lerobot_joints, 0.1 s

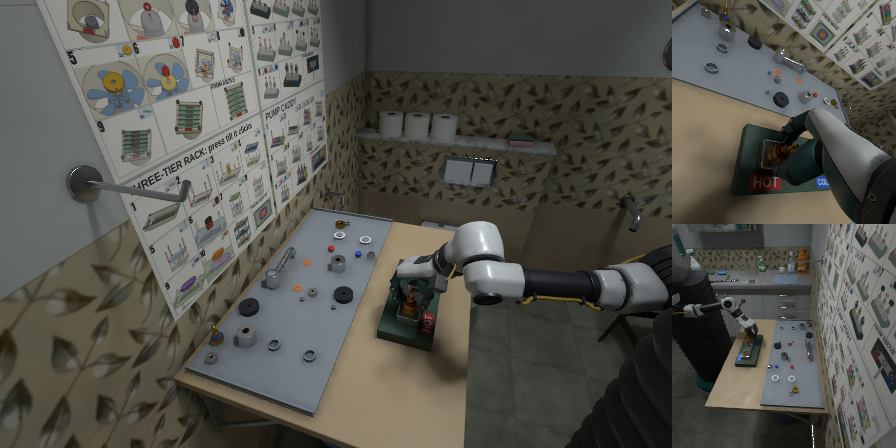R joints -7 10 103 -14 -67 43, 397 -339 83, 0 0 -100, 80 -59 0, 31, tips 14 23 125, 23 70 126, 6 69 125, -10 42 56, -22 41 51. Torso joints 448. Base. Camera 497 196 638, 9 -83 -55, -100 -8 -3
{"j1.pos": -7.1, "j2.pos": 9.8, "j3.pos": 103.0, "j4.pos": -14.5, "j5.pos": -66.9, "j6.pos": 42.6, "grip.pos": 32, "thumb_x.pos": 13.5, "thumb_y.pos": 23.1, "thumb_z.pos": 124.6, "index_x.pos": 23.5, "index_y.pos": 69.8, "index_z.pos": 125.9, "middle_x.pos": 5.7, "middle_y.pos": 68.6, "middle_z.pos": 124.7, "ring_x.pos": -10.0, "ring_y.pos": 41.8, "ring_z.pos": 56.5, "little_x.pos": -22.1, "little_y.pos": 41.4, "little_z.pos": 51.3, "t1.pos": 447.7, "forward.pos": 0.0, "left.pos": 0.0, "turn_left.pos": 0.0}

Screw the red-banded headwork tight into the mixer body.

{"j1.pos": -10.5, "j2.pos": 19.7, "j3.pos": 106.5, "j4.pos": 8.2, "j5.pos": -59.3, "j6.pos": 18.6, "grip.pos": 33, "thumb_x.pos": 14.6, "thumb_y.pos": 23.2, "thumb_z.pos": 124.5, "index_x.pos": 23.5, "index_y.pos": 70.0, "index_z.pos": 124.9, "middle_x.pos": 5.7, "middle_y.pos": 69.7, "middle_z.pos": 124.7, "ring_x.pos": -10.1, "ring_y.pos": 41.0, "ring_z.pos": 62.1, "little_x.pos": -21.1, "little_y.pos": 39.8, "little_z.pos": 55.5, "t1.pos": 447.7, "forward.pos": -0.1, "left.pos": -0.1, "turn_left.pos": 0.0}
